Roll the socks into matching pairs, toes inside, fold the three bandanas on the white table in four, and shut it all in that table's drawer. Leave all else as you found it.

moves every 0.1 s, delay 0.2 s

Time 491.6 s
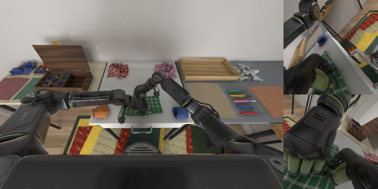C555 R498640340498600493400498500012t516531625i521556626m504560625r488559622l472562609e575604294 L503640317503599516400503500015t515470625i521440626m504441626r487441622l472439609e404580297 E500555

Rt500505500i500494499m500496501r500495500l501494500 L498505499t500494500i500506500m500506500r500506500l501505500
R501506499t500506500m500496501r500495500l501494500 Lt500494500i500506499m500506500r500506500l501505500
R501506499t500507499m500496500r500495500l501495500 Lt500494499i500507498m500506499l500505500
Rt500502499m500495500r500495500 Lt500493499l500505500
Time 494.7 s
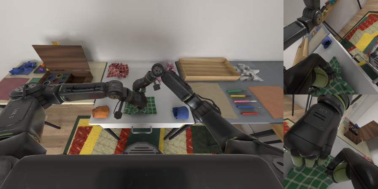C555 R497626339500600493400500500000t514536625i519549625m504551625r488547622l473549610e575600298 L500626316499599515400499500000t515462625i521448626m504449626r487453622l472451609e402573299 E500555

R494479497 L494479496501500499500
R492476496 L491477495t501481494i498511496m500507497
R489474494 L488475494t501484494i498510496m500506497
R487474494 L485476493t501484495i498509497
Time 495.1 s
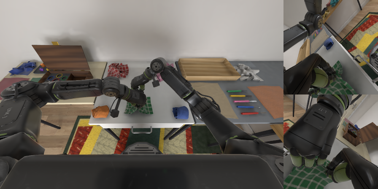C555 R495618339501600493400500499000t514536625i519549625m504551625r488547622l473549610e574597300 L498618316500599516400500500000t516463625i522449626m505449626r487453622l472451609e400570298 E500555

R485477493 L483478492t500489497i499507498m500505498
R484481493 L483482492
R485486494 L484486493e484487488
R489490495 L488490494t501488496e489488491
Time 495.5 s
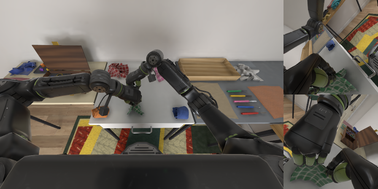C555 R489608336501600493400500499000t514536625i519549625m504551625r488547622l473549610e570593304 L491608313500599516400500500000t515463625i521449626m504449627r487452622l472451609e394564295 E500555

R495495497 L495496496
L500500498t501487496i499507497m501506497
Lt501485495i499508497
L501501499t501483495i498509497m500507497
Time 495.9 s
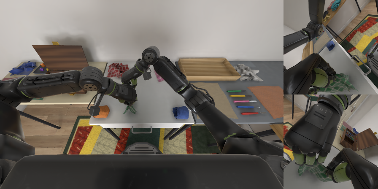C555 R485604335501600493400501499000t514536625i519550625m504551625r488547622l473549610e566591306 L487604312500599516400500500000t515464625i522450625m504449627r487452622l472451609e390560291 E500555

Lt501482494
Lt502480493i498510496m500507496
Lt502479492i499512495
Lm502508496
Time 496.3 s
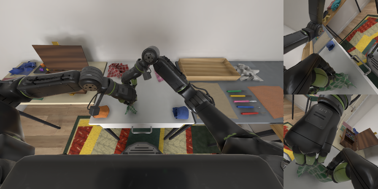C555 R485604335501600493400501499000t514536625i519550625m504551625r488547622l473549610e566591306 L487604312500599516400500500000t514463625i520449626m503450627r487452622l472451609e390560291 E500555

hold
Li499513495
R505501499 L505501499t502479492m501508496
R512502497501500501500e513500498 L512502498
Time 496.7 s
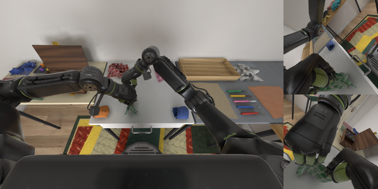C555 R485604335501600493400501499000t514536625i519550625m504551625r488547622l473549610e566591306 L487604312500599516400500500000t515462625i521449626m504450627r487452622l472451609e390560291 E500555

R518503496501501502500e520501496 L517503498500499501500
R521504496500501502500 L520504498499499502500
R522505497500500503500 L521504497
R522506497500500503500 L521505497500500502500t502480493i499512495
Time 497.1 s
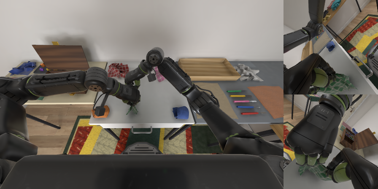C555 R490605334499600494400499500000t514536625i519549625m504551625r488547622l473549610e571592305 L492605311499599516400499499000t515463625i521449626m504450627r487453622l472451609e393560294 E500555

R524507496500500503500 L522506497500499503500t502482494i499511496m500507497
R526508496500500503500 L525508497500499504500t502484495i500510497m500506497
R528511497500500504500 L527511497501500504500t501485495i500508497
R528513497500500504500 L528513497501500504500t501488496i500507497m501505497
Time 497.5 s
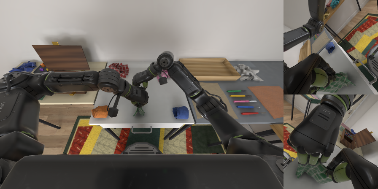C555 R500607333494600494400494500000t514536625i519549625m504551625r488547622l473549610e579595301 L501607311495599515400495498000t515463625i521450626m503450627r487453622l472451609e402562302 E500555

R529516497500500504500 L527516497500499504500t501487496i498508497
R528518497500500505500 L527518497500499505500
R527521498500501506500 L526520497500499505500t501486496i498509497m501506497
R527522498500501506500 L526522497500499505500t501484495i499510496
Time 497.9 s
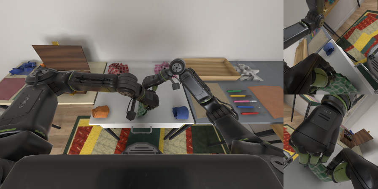C555 R512613332488599494401488500000t514536625i519549625m504551625r488547622l473549610e590599292 L512613310488598515401488498000t515463625i522449626m503450627r487453622l472451609e416565309 E500555

R526523498499500505500 L524523498501499505500t502482494i499511496m501507497
R523523499500500504500 L523523499501499505500t502480493i499512495m501507496e533506505
R521522500500500504500 L521522499500499504500t502479492i498513495m501508496e531505503
R520521500500500504500 L520520499500500503500
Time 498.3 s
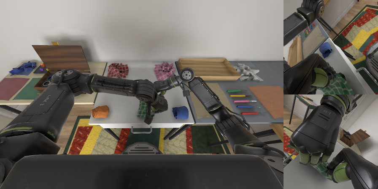C555 R523622332480598493402480501000t514536625i519549625m504551625r488547622l473549610e598602282 L523622309480597515402480496000t515462625i522449626m504449627r487453622l472451609e432569314 E500555

R519519499500500504500 L518519499500500503500
R517518499500501503500 L517518499500499503500
R515516499500501503500 L515516499501499503500
R514514499500500503500 L514514499501500503500
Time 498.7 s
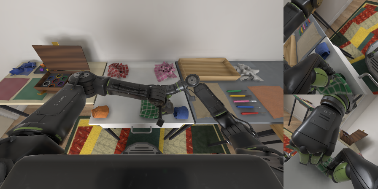C555 R531631332473596493404473501000t514536625i519549625m504551625r488547622l473549610e602604275 L531631309474596514403474496000t514463625i520449626m504450627r487453622l472451609e444572314 E500555

R514512499500500503500 L514512499500500503500
R514510499 L514510499e517513494
R510506500 L510506499e509514494
R504503500 Lt502481493i500512495e504507497
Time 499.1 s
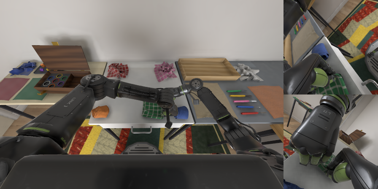C555 R537637332469595493405469502000t514536625i519549625m504551625r488547622l473549610e604605270 L538636310469594514405470495000t514463625i520449626m504450627r487453622l472451609e454574313 E500555

Lt502483494i500511496m501507497
L499501499t501488496i500508497m500505497
hold
hold
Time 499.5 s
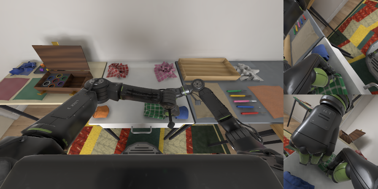C555 R539637332469595493405469502000t514536625i519549625m504551625r488547622l473549610e605605270 L540637310469594514405470495000t515463625i521449626m504450627r487453622l472451609e456578312 E500555

hold
R499501499 L498500499
hold
hold
hold
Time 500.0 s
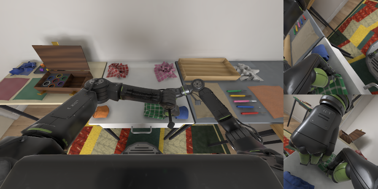C555 R539638332469595493405469502000t514536625i519549625m504551625r488547622l473549610e605605270 L540637310470594514405470495000t515464625i521450625m503450626r487453622l472451609e456578312 E500555

R499500499501499497500t502517494i501492497m500498499r500503500l499502500 L500501499501500498500t501490497i500504499m501502498r500498500l499497501
R499500499501499494500t501505497i502503500m500507500r500507500l498509501 L500500498501500495500t501499498i500492501m501493499r500493500l499491501
R500500500500499492500t501493499i501514501m500511500r499517500l498518501 L500500498501501492500t500508499i500486501m501486500r499483500l499480501
R501500501500499491500t500490500i500515500m500516501r500519500l500519500 L500500499500501491500t500511499i499484500m500484499r500482500l500484500
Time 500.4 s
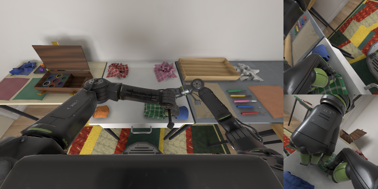C555 R539638332472596494404472501000t515536625i520549625m504551625r488548622l472550610e605605270 L540637309472595515404472495000t515463625i522450626m503449626r487452622l472450610e455579312 E500555

R501500500500500492500t500488501i500518499m500512501l501512499 L501500499500501492500t500511500i500486499m500488499r500486500l501491499
R502499500500500493500t500493500i500510499l502506499 L502500499500501492500m500494499l501494499
R503498500500500493500t500498500l501502499 L503499498500501493500i500497499m500498500
R504496501500500493500r500501500 L503497498501501493500
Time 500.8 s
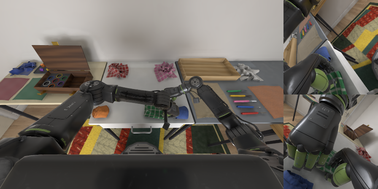C555 R541637332484598494401484501026t515526625i521566625m504567626r488567622l472569610e606603272 L541637309483597515401484496025t515473624i521433626m504433625r487433622l472433610e450581311 E500555

R504495500500499493500 L504495498501501493500
R504493500500499493500 L504493499500501493500
R504489500500500494500 L504489499500502494500
R503487500500500495500 L503487499500501495500
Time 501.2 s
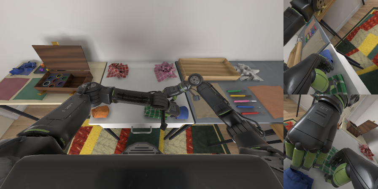C555 R543636333494600493400494500028t515525624i521568625m504568626r488569622l473571609e606601275 L543635309494598516400494498028t515475624i521432625m504432625r487431622l472429609e447583310 E500555

R501484500500499497500 L501484498
R500484500 L500484498
R499490500 L499490499
R499497499
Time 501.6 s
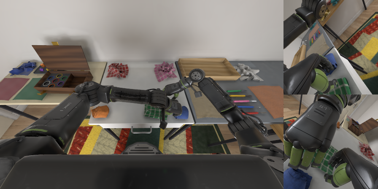C555 R545629333500600494400500499028t515525624i521568625m504568626r488569622l473571609e607598278 L545629309500599516400500499028t515475624i521432625m504432625r487431622l472429609e445583310 E500555

hold
hold
R503497505501504501500t500494500i500505500m500506500r500506500l500506500 L496498503500498498500t500507500i500493500m500493500r500493499l500493500
R507495511501507502500t500482500i500517500m500517500r500512500l500517500 L492495508500496497500t500519500i500481500m500481500r500481500l500482500
R509494514501509503500t500480500i500520500m500519500r500519500l500517500 L491494511499496497500t500520500i500480500m500480500r501482500l500481499
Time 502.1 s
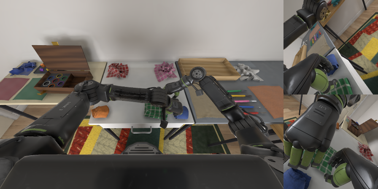C555 R545627333500600493400500499028t515525624i521568625m504568626r488569622l473571609e607597279 L545627309500599516400500499028t515475624i521432625m504432625r487431622l472429609e445581311 E500555

R509493515502509503500m500515500r500516500 L491494512499495497500i500486500r500486500
R510493515502509503500 L491493512500495496500
R510493515502510503500 L491494512500495496500
R511493517502511504500l500501500 L490494514499494496500r500499500
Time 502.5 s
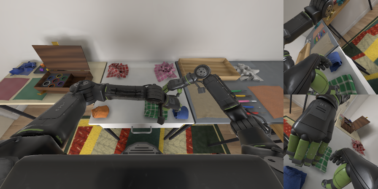C555 R548625339495600495401496511066t515507625i521588625m504587626r488587622l472589609e608596278 L542624313503599515400504492067t515494624i521412625m504412625r488413622l472410609e440581311 E500555

R511494518502511504500 L490494516499493496500
R511494519503512504500l500502500 L491494518500493495500
R511494520503513504500 L491495520500493495500
R512494522503514505500 L491496522499492495500
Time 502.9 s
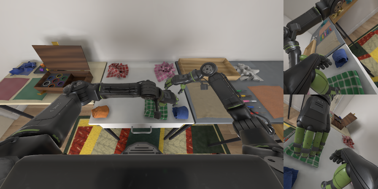C555 R553622347489599499404490526070t515505624i521589625m504590626r488590622l472590609e610595278 L538621319507599515402510484070t515496624i521411625m504411625r487410622l472409608e434582310 E500555

R512495523503515505500 L492495523499492494500e490498498
R511496524503515505500 L493496525499491494500e491499498
R510498524503515505500 L494497527500491494500e494501498
R509499525504516505500 L496500528500491494500
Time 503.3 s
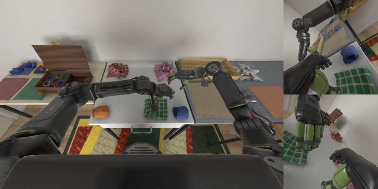C555 R558619357482598506413481545070t515504624i521589625m504590626r488590622l473589609e610595277 L535619329514598515405517472070t515496624i521411625m504411625r487410622l472409608e429582308 E500555

R509500525504515504500 L498501529501491494500
R508501525505514503500 L500501529502491494500
R507501525506514502500 L500502530503491494500
R507503524505513502500 L500503531503491494500
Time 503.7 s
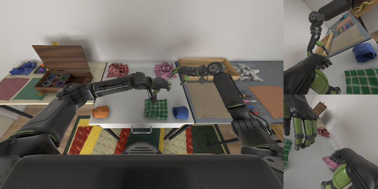C555 R562618369477596515426473562070t515504624i521589625m504590626r488590622l473589609e608597278 L534619342520597517412525460070t515496624i521411625m504411625r487410622l472409608e428584307 E500555

R507504523505513502500 L502504531502491494500
R505504523505512502500 L503504532502491495500
R505505522505512502500 L503506531503492495500
R504505521505511501500 L504506530503492495500
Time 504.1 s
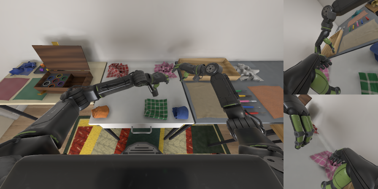C555 R566619380478594526441466573070t515504624i521589625m504590626r488590622l473589609e605598279 L535619356526594523421534450070t515496624i521411625m504411625r487410622l472409608e431587306 E500555

R504506519505511501500 L504506529503493496500
R503506518505510502500 L504506527502493496500
R502507516504510502500 L505506526502493496500
R501507515503509501500 L506507524502494496500
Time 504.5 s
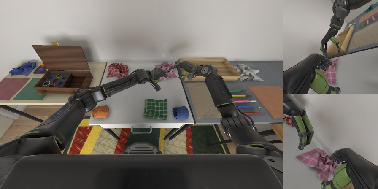C555 R568621390480591536455459579070t515504624i521589625m504590626r488590622l473589609e601601281 L537622369529591529429540442070t515496624i521411625m504411625r487410622l472409608e438590305 E500555

R501506514503508501500 L506506524502494496500
R501506514503508501500 L505507522502495497500
R501507513503507501500 L505507521502495497500e521495503
R500507512503507500500 L505506521502495497500e521491504
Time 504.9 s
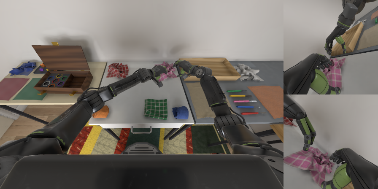C555 R569624397483589543467454583070t515504624i521589625m504590626r488590622l473589609e596603283 L539624381531589533437545437070t515496624i521411625m504411625r487410622l472409608e446591305 E500555

R500506510503506500500 L506506518502495497500e521489504
R499504506502504500500 L503504510e514492503
R499502501 Le506497501
L499500499
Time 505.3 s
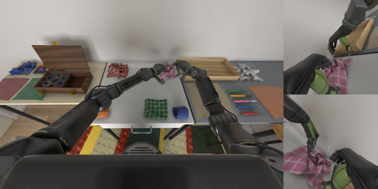C555 R570627403487587548476451584070t515504624i521589625m504590626r488590622l473589609e591604286 L542627390532587537444549433070t515496624i521411625m504411625r487410622l472409608e455588307 E500555

hold
hold
hold
R501504505 L504503501
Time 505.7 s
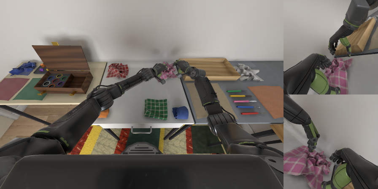C555 R569627404487587548477450584070t515504624i521589625m504590626r488590622l473589609e590604286 L543628391532587538445550433070t515496624i521411625m504411625r487410622l472409608e457588307 E500555

R502507510 L508507503e515489504
R501510510 L506510504
R500512507 L501511504
R499510504 L499511502
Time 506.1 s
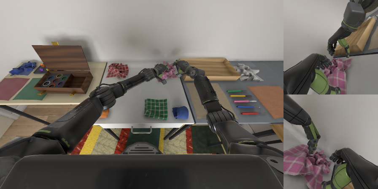C555 R570629407487587548477450584070t515505624i521589625m504590626r488590622l473589609e589603288 L545629392532587538444550433070t515496624i521411625m504411625r487410622l472409608e460586307 E500555

R499508501 L499509500
R499506500 L498507499
R499505499 L499506498
hold
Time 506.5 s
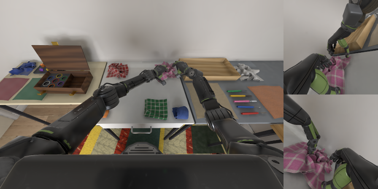C555 R570634409487587548477450584070t515504624i521589625m504590626r488590622l473589609e587602290 L545634394532587538445550433070t515496624i521411625m504411625r487410622l472409608e464585307 E500555

hold
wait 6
R498500499
R498501499500500501500 L498501497
R499502499 L498502497
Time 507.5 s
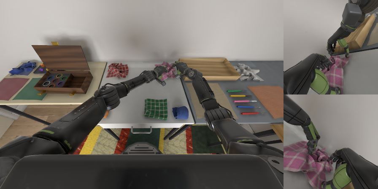C555 R570634409487587548477450584070t515504624i521589625m504590626r488590622l473589609e587602290 L545635394532587538444550433070t515496624i521411625m504411625r487410622l472409608e465585307 E500555

R500503499 L499503498
R499503499 L500503498
R499504499t500499500
R499504497 L499503498
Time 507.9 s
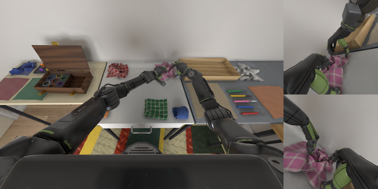C555 R570635409486587548478450584070t515505625i521589625m504590626r488590622l473589609e587602290 L545635393532587538445550433070t515496624i521411625m504411625r487410622l472409608e465585307 E500555

R499504495t500498500 L498503496
R499504492 L498503494500499500500
R498504490t500495499 L497503493500498500500t501502501
R498504488499500499500 L495503491500498500500t501504501
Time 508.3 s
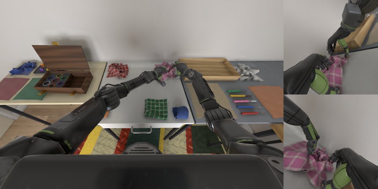C555 R570635408486586548478450584067t515507625i521589625m504590626r488590622l473589609e587602290 L545636393532587538444550433068t514494624i521411625m504411625r487410622l472409608e465586307 E500555

R498504487t500493499 L492503490500498500500
R498504485t501493500 L489503490499498500500t501507500
R497504483499500500500t501493500 L486503489499498500500
R496504481t501492500 L481504487499497501500t501508499
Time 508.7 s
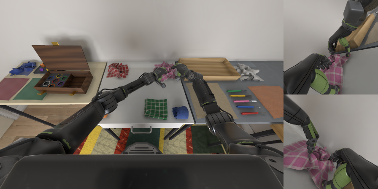C555 R570635404487587548477451584067t515507624i521589625m504590626r488590622l473589609e589605286 L543636390531587539446550432066t515491625i521411625m504411625r487410622l472409608e460592304 E500555

R495505479 L476504485499497501500t500508499
R494505477498500500500t501492500 L470504484499496501500t500508499
R493505475 L466504483499496501500t499508499
R493505474498499499500t501492500 L463504482499496501500
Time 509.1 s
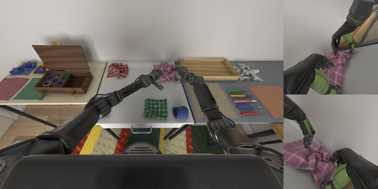C555 R569635397487587547478451584069t515506624i521589625m504590626r488590622l473590609e591609280 L536636385529588539448548430068t516494625i521411625m504411625r487410622l472409608e451598301 E500555

R492505473 L460504482499496501500t499507499
R492505472498500500500 L461504481499496501500
R493505472t502493499 L463504481499496501500
R494505473499500500500 L468504481499496501500t498506499
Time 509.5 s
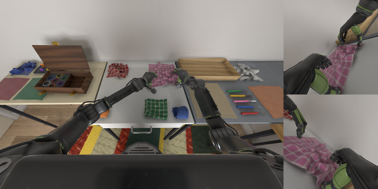C555 R566635387488588545476453585070t514504625i521589625m504590626r488590622l473590609e592613271 L522635378526588539452547426070t516496624i521411625m504411625r487410622l472409608e436604295 E500555

R495505473498500499500 L473503481499496501500t498505499
R496504474 L480503482499496501500
R497504476 L487503483499497500500
R498504479499500500500t501495499 L492503485499497500500t500503500
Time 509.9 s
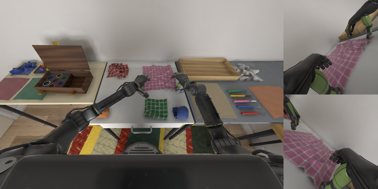C555 R564635376488589543477455586072t515503624i521589625m504590626r488590622l473590609e593616262 L509636370522589539456545423072t515498624i521411625m504411625r487410622l472409608e425608287 E500555

R499504480t501496499 L496503486499497501500
R500503482 L499503487499497501500t500502500
R500503485499500500500t500497500 L499503489
R499503487 L499503491499498500500t501502500
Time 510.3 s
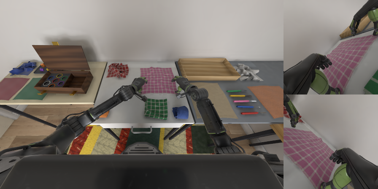C555 R564635367488590542477456587072t516502624i521589625m504590626r488590622l473590609e595618254 L505636364520590539459544420071t514497624i521411625m504411625r487410622l472409608e422610282 E500555

R499503488t499498500 L499502492
R499503490 L499502492500498500500t502503500
R500503491 L499503493t502502500
R500503493499500499500t500497500 L500503495500499500500
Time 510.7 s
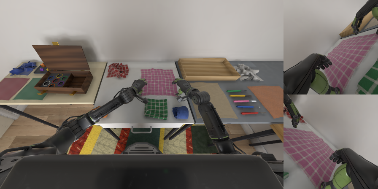C555 R564635362488590541477457587072t516503624i521589625m504590626r488590622l473590609e596618250 L505636360519590538461543418071t514497624i521411625m504411625r487410622l472409608e422612280 E500555

Rt500497500
hold
hold
R500493503498501500500t500512500i500487500m500488499r500489500l500489500 L500493503498497501500t501488500i500513500m500512500r500511500l501514501
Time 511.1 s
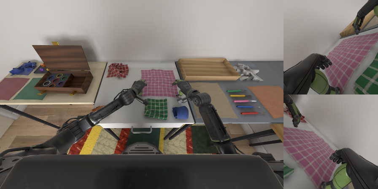C555 R564636359489591541476458588071t515504624i521589625m504590626r488590622l473590609e596618248 L505636358518590539462543418070t514496624i521411625m504411625r487410622l472409608e422613278 E500555

R500485507496503499500 L500485508495495502500
R499486513494504499500t500512500i500488500m500488500r500489500l500490500 L500485513493493502500t500488500i500512500m500512500r500511500l500511500
R499494516491505499500t500503500m500495500 L500494516491491502500t500497500m500505500
R499498519489506498500t500503500m500496500r500495500l500498500 L501499520490489502500t500497500m500503500r500504500
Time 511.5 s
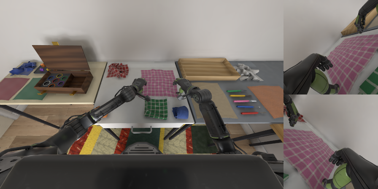C555 R564632361491592537479462590051t515513624i521578625m504579625r488580622l473579609e595618251 L504632360514593535465538414050t515486624i521422625m504421625r487420622l473422610e424612281 E500555

R499500521489507498500t500503500i500499500 L502500523489488502500t500497500i500501500
R499501524488508498500t500504500 L502500525488487502500t499500500
R499502525488508498500t500504500i500497500m500499500 L502501526489487503500t500495500i500503500m500502500
R499502525489507499500t499500500i500499500 L502502526490488503500t500499500i500501500m500499500
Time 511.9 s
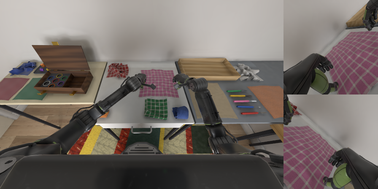C555 R564631370496597522487478597043t515517624i521575625m504574625r488575622l473577609e591616265 L505632369507598521480522405042t515482624i521425625m504425625r487424622l472423609e434608289 E500555

R500503523490506499500t500501500 L502503525491490502500t500495500i500502500m500501500
R500503520492505499500i500501500 L502503521492491501500t500501500i500498500m500499500e524478519
R499503516494504499500i500501500m500501500 L501503517494493501500e518477517
R499502509497502499500 L500502510497496501500t500501500e510484511
